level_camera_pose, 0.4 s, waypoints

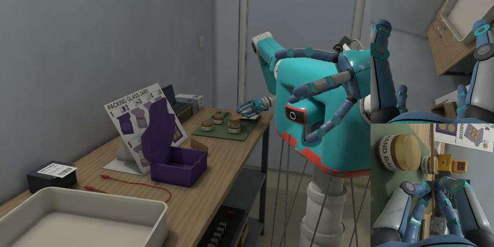R 255 491 1583, -94 29 -19, -34 -61 72, 3, tips 0 -6 122, 10 0 122, 0 11 121, -6 0 122. L 179 137 529, -92 37 12, 25 32 91, 126, tips 0 73 123, 73 0 123, 0 -73 123, -73 0 123. Base. Camera 584, -1 32 95, 100 3 0
R564623646406529481466439572003t500500500i500500500m500500500r500500500 L545534382408537512525532591126t500500500i500500500m500500500r500500500 B500500500

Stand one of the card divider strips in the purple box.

R557619642409535478461445574000t500511493i486498492m500491495r517499489
